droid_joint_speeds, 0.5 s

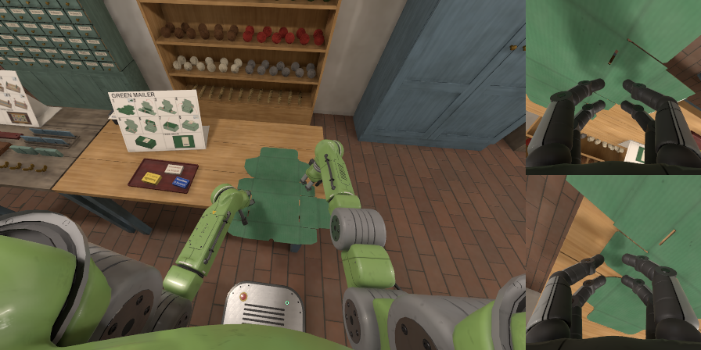R joints -4 9 61 14 30 -93 -97, 600 -158 47, 10 4 -99, -61 79 -3, 24, tips 18 -20 147, 18 20 147, -18 20 147, -18 -20 147. L joints -11 -60 94 51 16 -72 -29, 458 140 62, 41 -2 -91, -45 87 -22, 24, tips 18 20 146, 18 -20 147, -18 -20 147, -18 20 147. Torso joints 750. Base. Camera 103 8 806, 56 7 -82, 12 -99 0

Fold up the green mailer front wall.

[-0.18, 0.54, -0.66, 0.06, 0.02, -0.10, -0.94, 0.81, 0.000, 0.000, 0.000, 0.000, 0.000, 0.000, 0.000, 0.000, 0.000, 0.000, 0.000, 0.000, -0.69, -0.18, -1.31, 1.34, -0.67, 0.76, 1.54, 0.80, 0.000, 0.000, 0.000, 0.000, 0.000, 0.000, 0.000, 0.000, 0.000, 0.000, 0.000, 0.000, 0.010, 0.000, 0.000, 0.000]
